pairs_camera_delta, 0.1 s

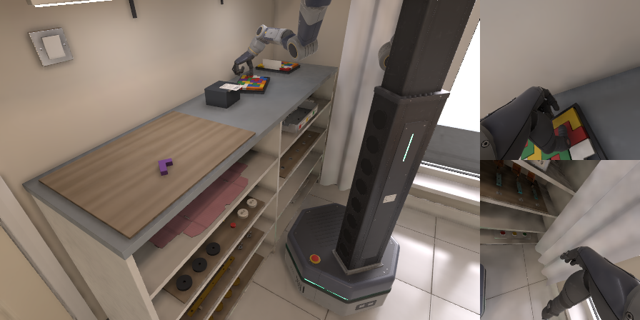R 762 -96 1344, 4 83 55, -23 -53 81, 96, tips 15 -12 123, 21 106 124, 4 106 125, -13 107 122, -28 104 102. L 16 -439 1414, 3 82 57, 98 9 -19, 19, tips 17 -22 106, 17 -69 108, 7 -44 74, -10 -41 65, -22 -39 59. Base. Camera 1327, -4 -83 -56

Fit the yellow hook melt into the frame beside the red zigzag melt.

R: position x=+0 y=+0 z=+0 rotation rx=+0.1 ry=+0.0 rz=+0.0 thumb thumb_x=+0 thumb_y=+0 thumb_z=+0 | L: position x=-7 y=-3 z=-22 rotation rx=-0.1 ry=-0.4 rz=-0.3 grip=-1 thumb thumb_x=+0 thumb_y=-1 thumb_z=+0 index index_x=+0 index_y=-1 index_z=+0 middle middle_x=+0 middle_y=+0 middle_z=+0 ring ring_x=+0 ring_y=+1 ring_z=+1 little little_x=+1 little_y=+0 little_z=+0 | base forward=+0 left=+0 turn_left=+0.0
